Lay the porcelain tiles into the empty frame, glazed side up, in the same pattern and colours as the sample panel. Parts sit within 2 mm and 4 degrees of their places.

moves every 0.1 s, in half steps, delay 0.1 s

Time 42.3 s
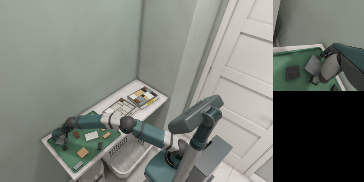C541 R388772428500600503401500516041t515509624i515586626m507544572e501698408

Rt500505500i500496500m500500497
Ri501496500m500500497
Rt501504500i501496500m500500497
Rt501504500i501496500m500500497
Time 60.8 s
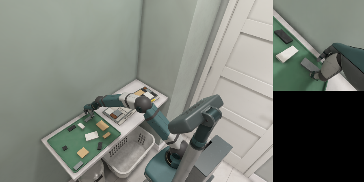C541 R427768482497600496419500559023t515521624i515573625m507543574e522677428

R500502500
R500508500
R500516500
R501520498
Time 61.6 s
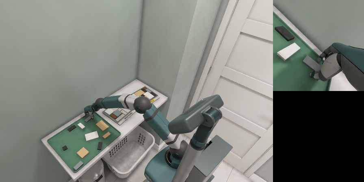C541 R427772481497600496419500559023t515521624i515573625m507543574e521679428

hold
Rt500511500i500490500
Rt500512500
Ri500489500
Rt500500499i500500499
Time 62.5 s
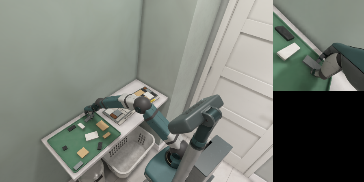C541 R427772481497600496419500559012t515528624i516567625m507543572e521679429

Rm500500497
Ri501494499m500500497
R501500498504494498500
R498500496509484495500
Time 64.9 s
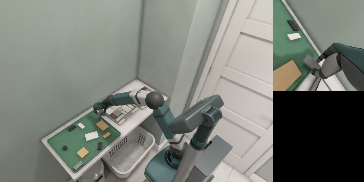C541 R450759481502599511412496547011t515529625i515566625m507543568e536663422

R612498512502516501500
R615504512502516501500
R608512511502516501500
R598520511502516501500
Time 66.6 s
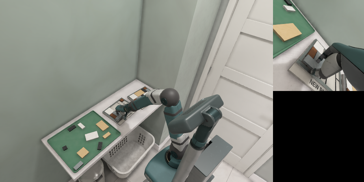C541 R487767484501599512423493563011t515529625i515566625m507543568e554653419

hold
Rt500504499i500496499
Rt500501500i500499500
Rt500499500i500501500
Rt500497500i500503500
Rt500496500i500504500
Rt500497500
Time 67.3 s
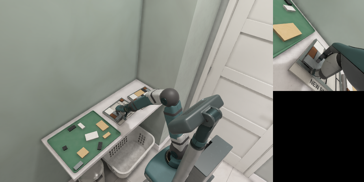C541 R487767484501599512423493563014t515527625i515568626m507543568e553653419

Ri500501500m500500502
Rm500500505
R500498500
R500486500m499499503
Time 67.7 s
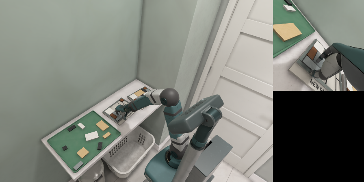C541 R487767484501599512423493563018t515524625i515571625m507543571e553653419

R500476500m499500502
R500482500
R500492500
Rm500501501
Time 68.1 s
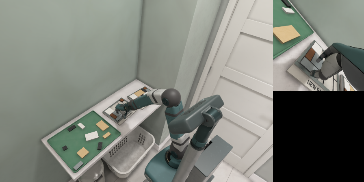C541 R487764484501599512423493563018t515524625i515570626m506543573e555652417

hold
R500498497t500494500i500505500
R496490486500498500500t500483500i500516500
R487480471500494500500t501471500i500528500
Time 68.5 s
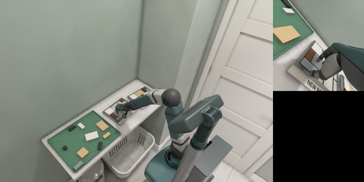C541 R487763484501599512422493563022t515522625i515573626m506544574e555652417

R474476444498488499500t501472499i500527499
R464478421496484499500
R459484406494482498500t500489498i500509498
R455488400494480498500
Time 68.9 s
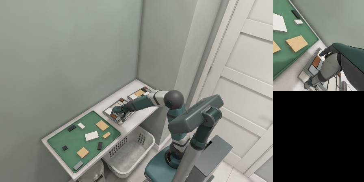C541 R481759471500599511417495556066t515492624i515602625m506544574e557650411

R452490398496480499500
R452494398496480499500
R452496398494478498500
R451498397494478498500
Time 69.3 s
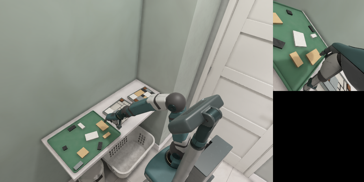C541 R472757451500600507410497542071t515488623i515605624m506544574e558648405

R452500395494478498500
R453500393494478498500
R452502395494478498500
R452504395494478498500
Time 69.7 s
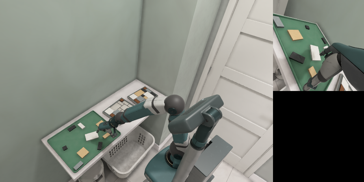C541 R463757430502600504404501528071t515488623i515605624m506544574e556648401

R452506395496480499500
R453508393496480499500
R455510395495480496500
R454514396495480496500
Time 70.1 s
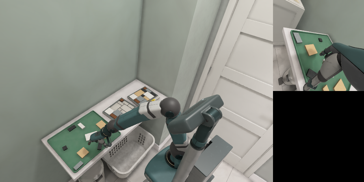C541 R454758410503600502401503513071t515488623i515605624m506544574e550650398

R454518399497482497500
R459524406497484497500
R469530425497488497500
R480530449498492499500
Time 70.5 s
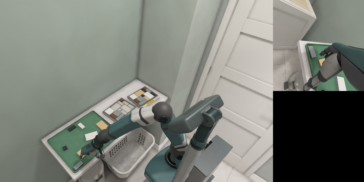C541 R445763390506600501400506500071t515488623i515605624m506544574e541653394

R491520474
hold
hold
hold
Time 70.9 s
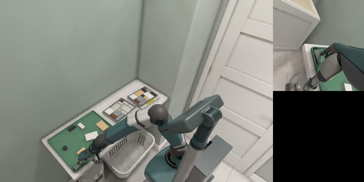C541 R443766386507600500400507498071t515488623i515605624m506544574e537656392

hold
R500508500
R498518499500500497500
R498520499
R500516500500500497500
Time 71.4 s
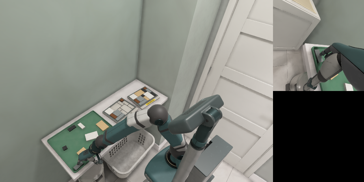C541 R443768386507600500400507498071t515488623i515605624m506544574e535657392

R506508505
R509504510500502497500
R513504513
R511502515500502497500i500499500
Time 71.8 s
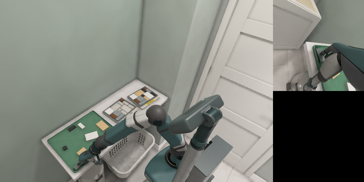C541 R444770386508600500400508498072t515488623i515606623m506544574e535657392

R508492509500502500500
R503484505
R500478503
R500478503
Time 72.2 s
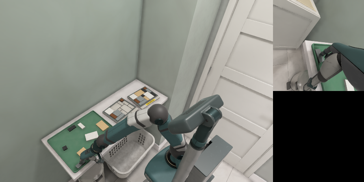C541 R445768388508600500400508499070t515488623i515602625m506544574e537656392

hold
R500496500
hold
hold
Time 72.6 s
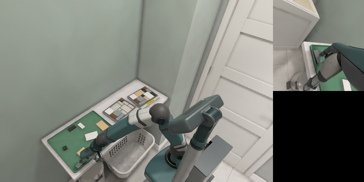C541 R445765388508600500400508499069t515488623i515601625m506544574e538655392

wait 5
R500498500501498498500t500502501i500500501
R496492499507490501500t500516501i500489500
R488488498513480503500
R484488497516474506500i500490500
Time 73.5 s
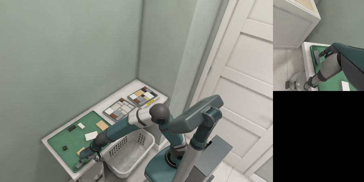C541 R444764388508600504400508495058t515496625i515595626m506544574e538655392

R484494494516472506500t500502500
R484496494518470507500t500501500i500497500
R485498496519470508500t500505500i500494500m500500498
R485500496519470508500t500503500i500499500m500499500
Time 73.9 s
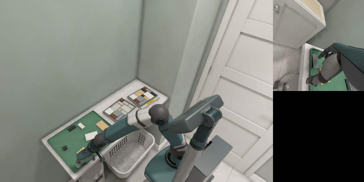C541 R441763388503599515403506477048t515503625i515588626m506544574e537655392

R485502496518472510500t500505500i500496500m500500498
R485502496519472511500t500499500i500503500m500500501
R488502495518474513500
R490504497520474514500
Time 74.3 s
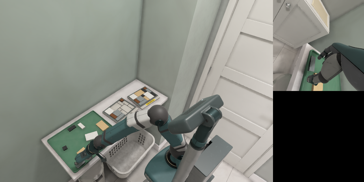C541 R437763387489595530410504456043t515507625i515586626m506544573e536656391

R490506497518474515500
R490508497520476517500
R491508498520476517500
R491510498520478519500
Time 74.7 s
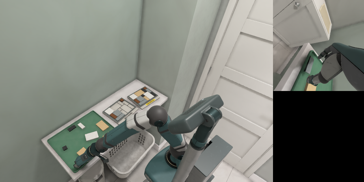C541 R434764387473588540420502441045t515506624i515588626m506544574e535657390

R493514496520480519500
R494518498517482520500
R496522499516484518500
R497516500511490512500
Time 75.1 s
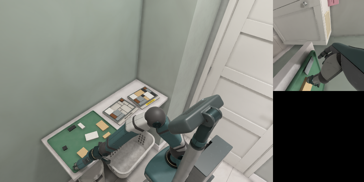C541 R432767387455577546429500430045t515506624i515588626m506544574e533658389

hold
hold
hold
R500510500
R500518500498502499500
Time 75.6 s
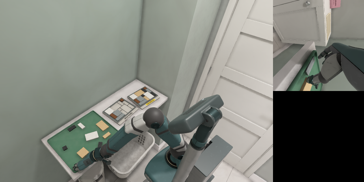C541 R431768387451573547431500428045t515506624i515588626m506544574e531659389

R500522500
R500516500
R500510500
R500504500500500500500
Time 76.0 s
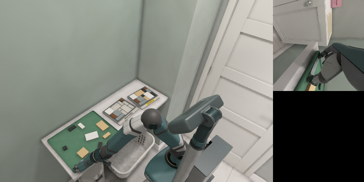C541 R431772387452574547430500428045t515506624i515588626m506544574e529661389

hold
hold
Rt500511500i500489500
hold
Rt500511500i500489500
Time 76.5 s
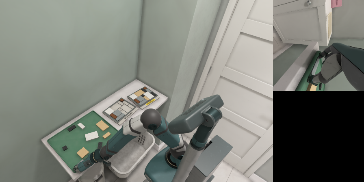C541 R431772387452574547430500428039t515509625i515583626m506544574e529661389

Rt501501500i501499500
Rt501502500i501498500m500500497
hold
Rt500504500i500496500m500500497
Rt500505500m500500497
hold
Ri501495499m500500497
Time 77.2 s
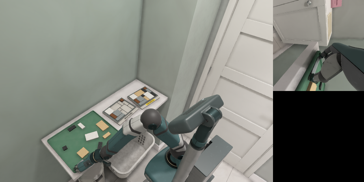C541 R431772387452574547430500428036t515512625i515581626m506544570e529661389

R499500502495504496500
R496498502486512488500
R493496505481518482500
R492496506480520481500
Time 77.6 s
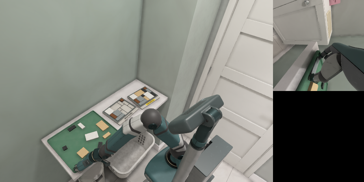C541 R431772387458579545426500432035t514512625i516581625m506544568e529661389

R492498506478522482500
R493498505479524485500
R493500505479524488500
R494500508479526488500
